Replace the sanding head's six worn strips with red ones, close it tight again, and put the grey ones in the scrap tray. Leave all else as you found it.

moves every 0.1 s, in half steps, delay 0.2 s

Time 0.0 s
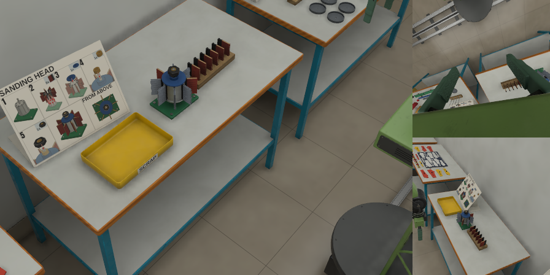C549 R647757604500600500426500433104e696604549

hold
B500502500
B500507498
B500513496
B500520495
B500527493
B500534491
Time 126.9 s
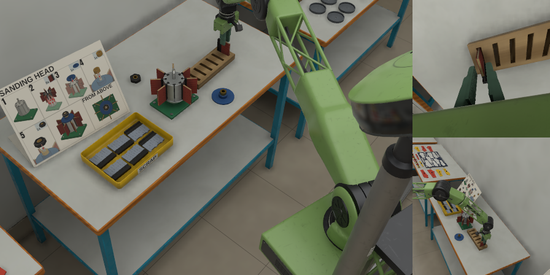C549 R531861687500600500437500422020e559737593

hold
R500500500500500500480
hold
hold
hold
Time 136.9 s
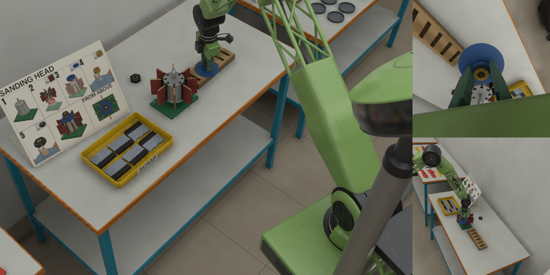C549 R506834623500600500553500415032e540681559

R401480482500448500500
R410496484500456500500
R436512489499472502500
R464518493499486502500
R487512498
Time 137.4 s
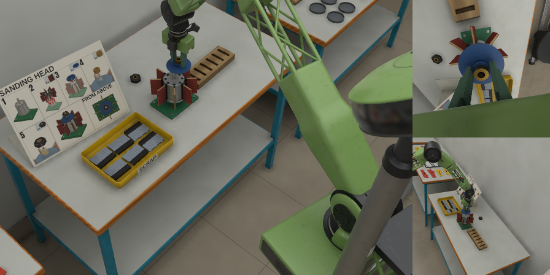C549 R481831619500600500584500446032e526684552

hold
R500498500
hold
R500502500
R502504501
R502508501
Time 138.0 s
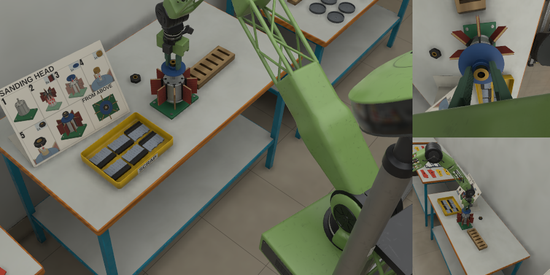C549 R480832619500600500585500447032e525685553

R500510500
R500510500
R500510500
R500512500
R500512500
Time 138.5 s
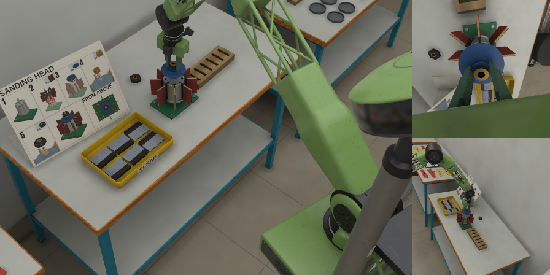C549 R480835619500600500585500447032e524687554

R500510500
R500510500
R500510500
R500510500
R500510500
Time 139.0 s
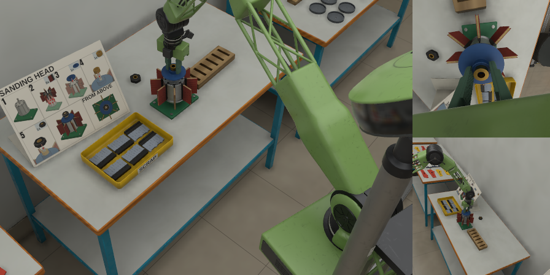C549 R480838619500600500585500447032e523689555

R500510500
R500510500
R500510500
R500510500
R500510500
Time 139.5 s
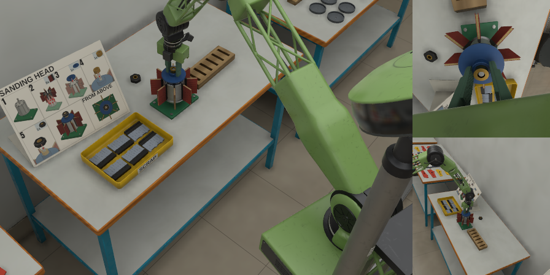C549 R480841619500600500585500447032e523691556

R500510500
R500510500
R500512500
R500510500
R500508500
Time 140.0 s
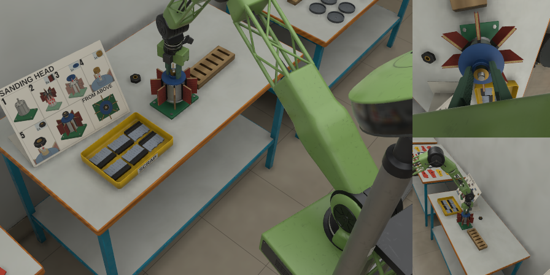C549 R480844619500600500585500447032e522694557

R500498500
hold
hold
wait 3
R500500500500500500511
hold
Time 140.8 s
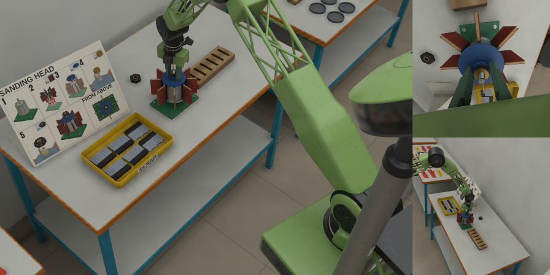C549 R480845619500600500585500447032e522694557

hold
hold
hold
R500482500
R500460500
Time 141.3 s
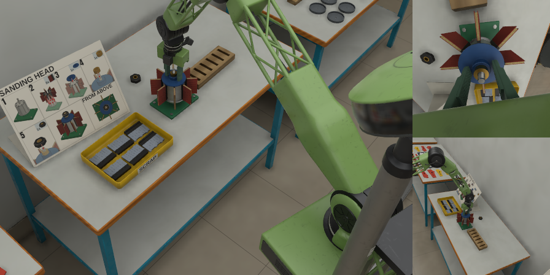C549 R480845619500600500585500447044e522694557

R495434504500492500500
R486422510500482500504
R467438524500474500500
R449472538500468500506
R429516553500460500500
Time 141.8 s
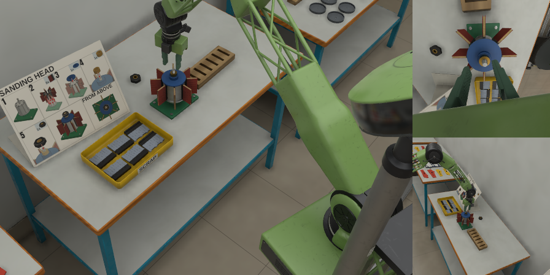C549 R476829621500600500591500458048e524686553

R420548560500454500503
R419570561500452500500
R422582559500452500503
R430586555502452501500
R434588550502452501503
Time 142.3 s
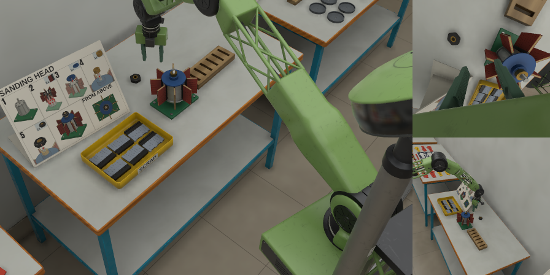C549 R456841637500600499600499499056e512713561

R440588544502456501500
R446588541502460501500
R459576533502468501500
R474560521502482501500
R486536510
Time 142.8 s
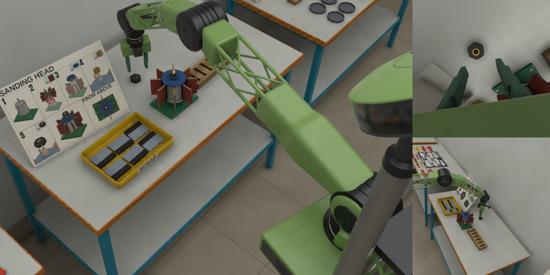C549 R440864649501600499593499537059e503749567

R495516504502498501500
hold
hold
hold
R500520500500500500496
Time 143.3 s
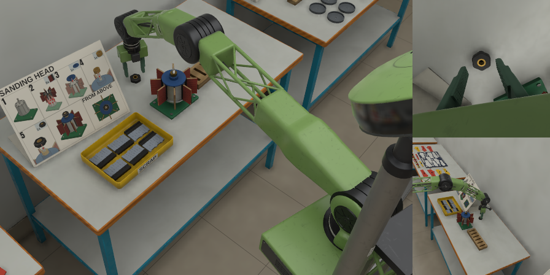C549 R439869650500600500592500540059e502755567

R499538502
R499544502
R502536501
R502520501
R500506500
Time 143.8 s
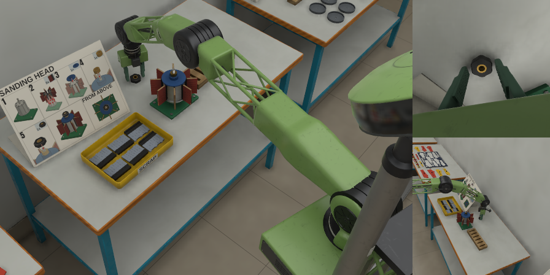C549 R439877650500600500592500540055e502762568

hold
R500500500500500500481
hold
R500500500
hold
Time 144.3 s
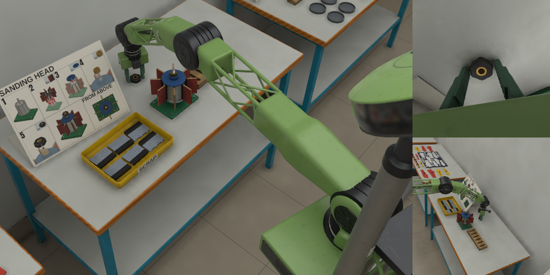C549 R439878650500600500592500540043e502763568

hold
hold
R500500500500500500490
hold
hold
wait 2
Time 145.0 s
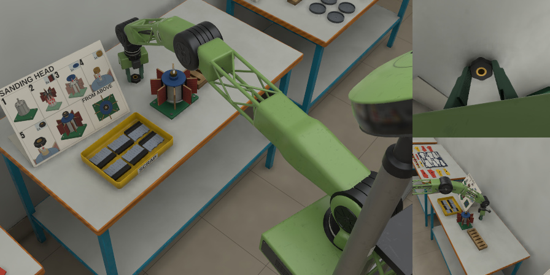C549 R439878650500600500592500540042e502763568

R500476500
R504450498
R515418488500502500500
R528404480
R540402469500502500500
R551412462498502499500
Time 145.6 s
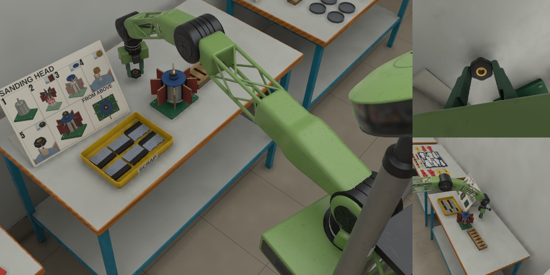C549 R441865648500600501592500539042e504745566

R560418456498504499500
R569420447
R578424441498502499500
R584430435498504499500
R587444433
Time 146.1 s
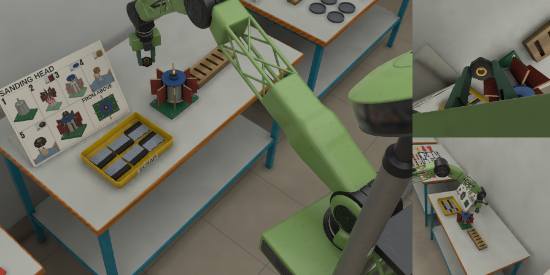C549 R457842636500600501593500537042e514707559

R586460435498502499500
R571484447498502499500
R545508465
R521520483
R508514496
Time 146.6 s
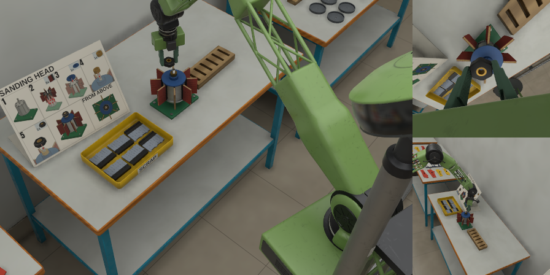C549 R478831620500600501594500535042e524686553

hold
hold
hold
hold
hold
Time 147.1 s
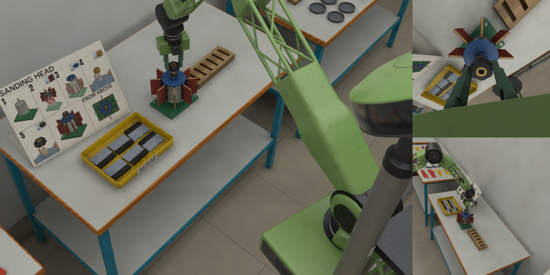C549 R480833619500600500594500535042e524686553

R500504500
R500508500
R500510500
R500510500
R500510500
R500510500
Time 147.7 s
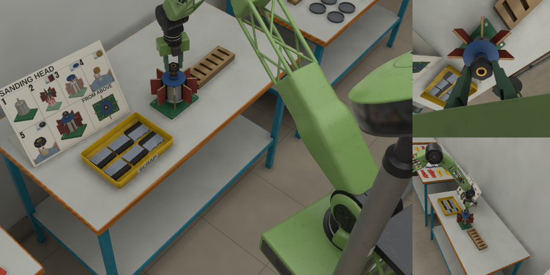C549 R480835619500600500594500535042e524687554

R500510500
R500508500
R500500500
hold
hold
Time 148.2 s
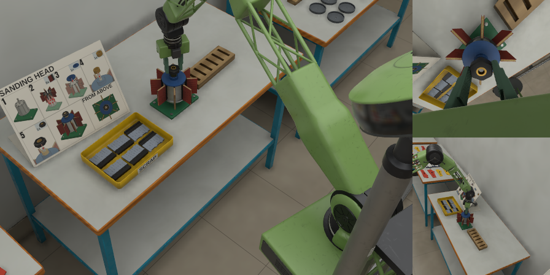C549 R480837619500600500594500535042e524688554

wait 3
R500500500500534500500
R500502500500570500500
R502502501500580500500
R502502501500580500500
R500502500500582500500
R500502500500582500500
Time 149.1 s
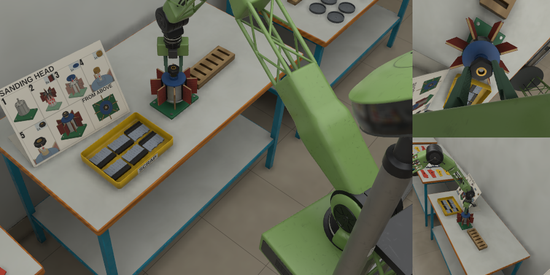C549 R480837619500600500599500487042e524688554

R500502500500580500500
R500502500500580500500
R500502500500582500500
R500502500500582500500
R500502500500582500500
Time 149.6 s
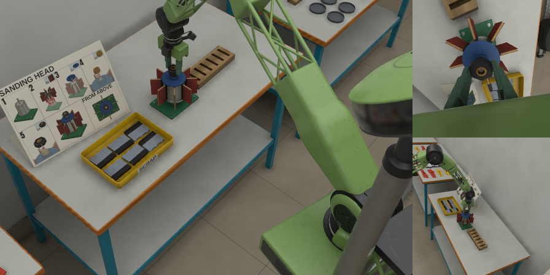C549 R480837619500600500562500421042e524688554

R500502500500580500500
R500502500500580500500
R500502500500582500500
R500502500500582500500
R500502500500580500500
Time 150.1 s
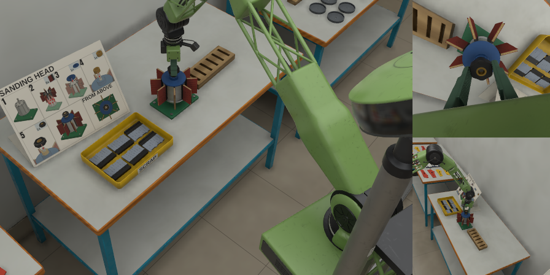C549 R480837619500600500489500401042e524688554

R500502500500580500500
R500502500500582500500
R500502500500582500500
R500502500500580500500
R500502500500580500500
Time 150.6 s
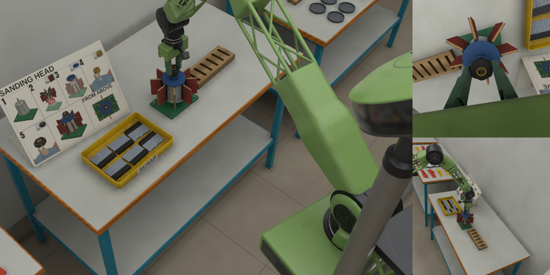C549 R480837619500600500423500437042e524688554

R500502500500582500500
R500502500500582500500
R500502500500582500500
R500502500500582500500
R500502500500580500500
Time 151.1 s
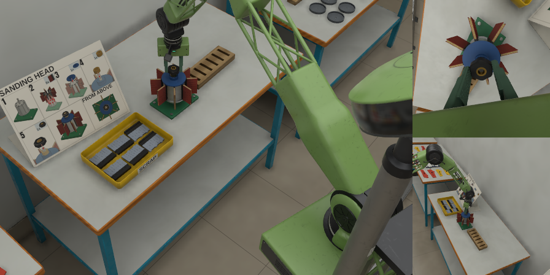C549 R480837619500600500400500509042e524688554

R500502500500580500500
R500502500500582500500
R500502500500582500500
R500502500500580500500
R500502500500580500500
